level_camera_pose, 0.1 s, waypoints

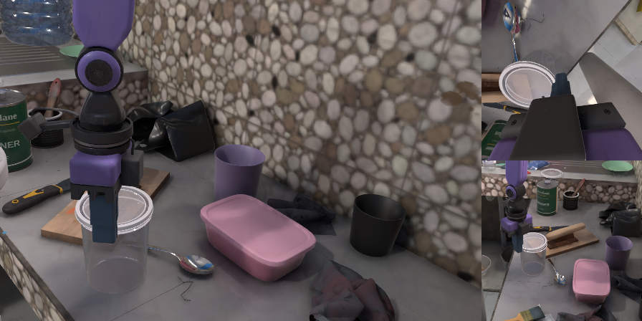R -140 346 485, 0 100 0, 1 0 -100, 0. Camera 474, 4 42 91, 99 -11 0
R465587371500600500501500400000

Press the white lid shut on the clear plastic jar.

R465587373500600500501500400000
